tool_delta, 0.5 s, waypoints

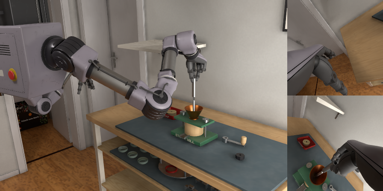R 212 336 1275, 2 100 6, 51 -6 86, 10, tips 15 34 124, 22 59 126, 5 59 125, -12 42 56, -28 40 51. L -385 490 1716, 0 100 0, -57 0 -82, 96, tips 15 12 123, 26 -105 124, 5 -106 125, -16 -106 122, -40 -102 103. Base. Camera 641, -2 30 95, 100 5 0

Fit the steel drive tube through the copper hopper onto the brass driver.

R500498512500500500490t501513496i499493498m500495498r500501499l500501499 L500500500 B500500500
